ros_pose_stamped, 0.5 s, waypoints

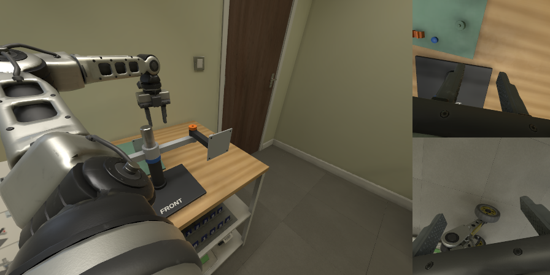R 100 -499 718, 0 0 -100, -87 -50 0, 110. L 229 621 997, 0 5 -100, 100 -2 0, 48. Base. Head 55 30. Camera 92 74 1224, 50 71 -50, 82 -57 0
right_pose: {position: {x: 0.1003, y: -0.4993, z: 0.7175}, orientation: {x: 0.866, y: -0.500, z: 0.000, w: 0.001}}
right_gripper: {position: 0.1100}
left_pose: {position: {x: 0.2291, y: 0.6208, z: 0.9972}, orientation: {x: -0.714, y: -0.700, z: -0.019, w: 0.018}}
left_gripper: {position: 0.0481}
base: {forward: 0.0000, left: 0.0000, turn_left: 0.000}
head: {pan: 0.960, tilt: 0.522}

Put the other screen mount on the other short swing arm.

left_pose: {position: {x: 0.1679, y: 0.7773, z: 0.9000}, orientation: {x: -0.725, y: -0.687, z: -0.037, w: 0.034}}
base: {forward: 0.0001, left: 0.0000, turn_left: 0.000}
